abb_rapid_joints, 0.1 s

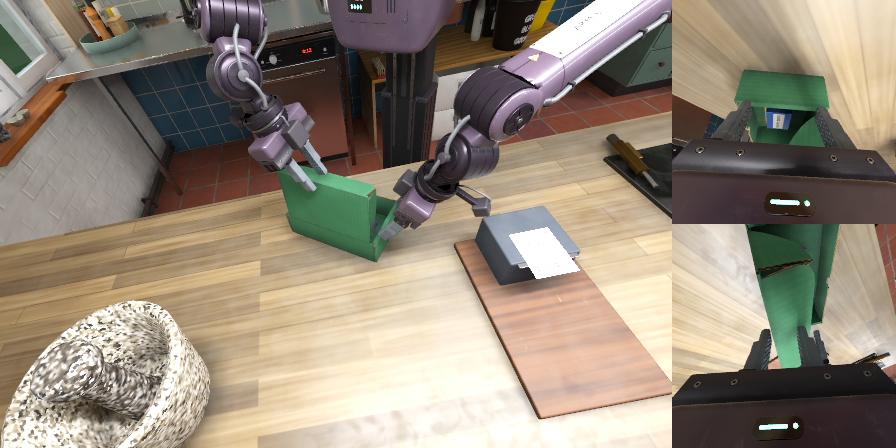R joints 106 5 -111 66 -59 39 71, 546 76 188, -14 37 -92, -99 -2 14, 32. L joints 92 61 -106 96 -56 23 41, 498 215 87, 2 -50 -86, 100 4 0, 80. Torso joints 813. Base. Camera 874 376 566, -50 -41 -76, -51 85 -13
T_ROB_R: MoveAbsJ [106.2,5.4,-111.0,66.3,-59.2,39.3,70.7], vmax, fine, tool0;
T_ROB_R: g_MoveTo 31.7;
T_ROB_L: MoveAbsJ [91.6,60.7,-106.0,96.3,-55.9,22.7,41.2], vmax, fine, tool0;
T_ROB_L: g_MoveTo 80.3;
Set_torso [813.0];
Set_base [0.0,0.0,0.0];

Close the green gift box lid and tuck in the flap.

T_ROB_R: MoveAbsJ [106.1,5.3,-111.2,66.1,-59.1,39.0,70.6], vmax, fine, tool0;
T_ROB_R: g_MoveTo 31.4;
T_ROB_L: MoveAbsJ [90.8,59.2,-106.5,96.3,-55.7,20.2,42.0], vmax, fine, tool0;
